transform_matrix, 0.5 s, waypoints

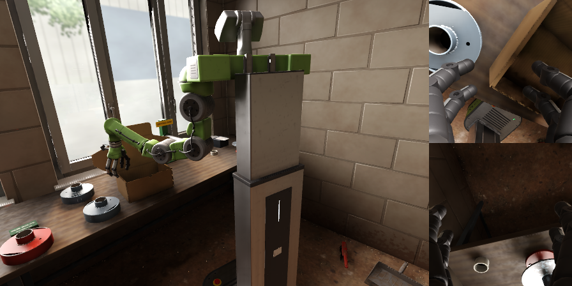R 451 -691 196, 0 0 -100, 0 100 0, 126, tips 18 -74 147, 18 74 147, -18 74 147, -18 -74 147. L 495 488 188, 18 3 -98, 67 -73 10, 69, tips 18 45 147, 18 -40 147, -18 -39 147, -18 39 147. Base. Camera -725 581 654, 83 -47 -29, -50 -86 -5
right matrix: -1.000 0.000 -0.002 0.451 0.000 1.000 0.003 -0.691 0.002 0.003 -1.000 0.196; gripper: 0.126; thumb: 0.018 -0.074 0.147; index: 0.018 0.074 0.147; middle: -0.018 0.074 0.147; ring: -0.018 -0.074 0.147
left matrix: 0.718 0.672 0.179 0.495 0.680 -0.733 0.026 0.488 0.149 0.103 -0.984 0.188; gripper: 0.069; thumb: 0.018 0.045 0.147; index: 0.018 -0.040 0.147; middle: -0.018 -0.039 0.147; ring: -0.018 0.039 0.147
base: 0.000 0.000 0.000

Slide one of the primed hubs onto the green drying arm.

right matrix: -1.000 0.000 -0.001 0.452 0.000 1.000 0.001 -0.691 0.001 0.001 -1.000 0.196
left matrix: 0.263 0.965 0.016 0.455 0.965 -0.263 0.003 0.594 0.007 0.014 -1.000 0.184; gripper: 0.067; thumb: 0.018 0.042 0.146; index: 0.018 -0.042 0.147; middle: -0.018 -0.042 0.147; ring: -0.018 0.042 0.147
